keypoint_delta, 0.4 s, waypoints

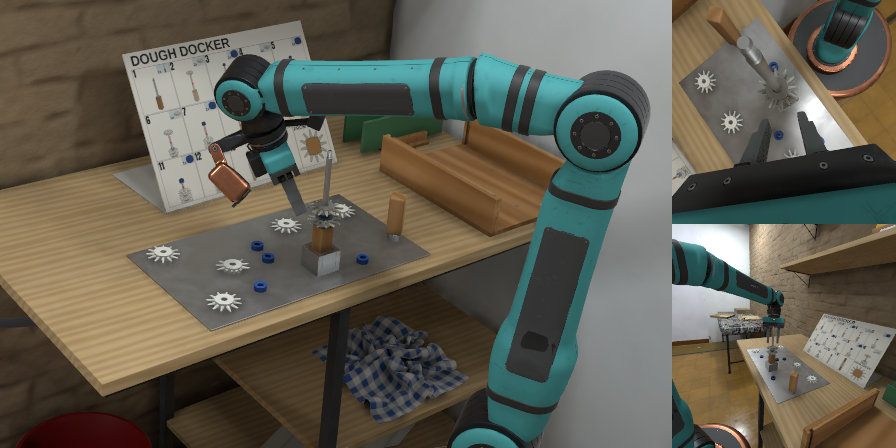R 4 863 1664, 40 91 10, 24 0 -97, 38. Camera 1820, 4 48 88, 100 -8 0

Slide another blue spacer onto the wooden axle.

R477532530526500455472500454
